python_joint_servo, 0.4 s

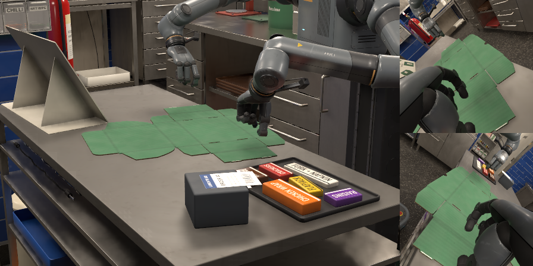R joints 30 86 -40 115 123 -60 -71, 453 -252 913, 1 8 -100, -4 100 8, 24, tips 17 19 107, 26 74 109, 6 44 75, -13 40 67. L joints 1 64 -4 118 102 -80 -61, 431 269 910, 0 -8 -100, -3 100 -8, 24, tips 17 -18 107, 26 -74 109, 6 -44 75, -13 -40 67. Torso joints 668. Base. Camera 1050 1726 1404, -29 -91 -30, -95 31 -1
right.servo_j([0.521, 1.500, -0.705, 2.002, 2.149, -1.040, -1.237])
right.gripper.move(0.024)
right.move_thumb(0.017, 0.019, 0.107)
right.move_index(0.026, 0.074, 0.109)
right.move_middle(0.006, 0.044, 0.075)
right.move_ring(-0.013, 0.040, 0.067)
left.servo_j([0.024, 1.109, -0.063, 2.064, 1.778, -1.389, -1.064])
left.gripper.move(0.024)
left.move_thumb(0.017, -0.018, 0.107)
left.move_index(0.026, -0.074, 0.109)
left.move_middle(0.006, -0.044, 0.075)
left.move_ring(-0.013, -0.040, 0.067)
torso.move(0.668)
base.move(0.000, 0.000, 0.000)

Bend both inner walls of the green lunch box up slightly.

right.servo_j([0.476, 1.449, -0.757, 1.964, 2.092, -0.983, -1.280])
right.move_thumb(0.017, 0.018, 0.107)
right.move_index(0.027, 0.074, 0.109)
right.move_middle(0.006, 0.044, 0.074)
right.move_ring(-0.013, 0.040, 0.068)
left.servo_j([0.037, 1.054, -0.158, 1.999, 1.708, -1.354, -1.134])
left.move_thumb(0.018, -0.019, 0.108)
